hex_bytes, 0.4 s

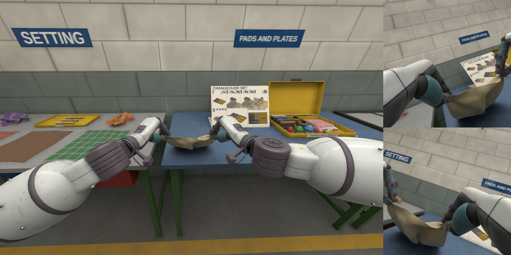R 97 297 481, -37 67 64, -8 -71 70, 0, tips 18 50 153, 30 63 155, 6 63 154. L -111 299 478, 37 67 65, -6 71 -70, 0, tips 19 -51 153, 27 -64 155, 5 -63 154. Base. Camera 1299, 0 48 88, 100 0 0

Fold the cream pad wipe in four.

8099FE73AA068268E8FFF8008008008008008008008008008016037505F5834742FFF800800800800800800800800800800800800
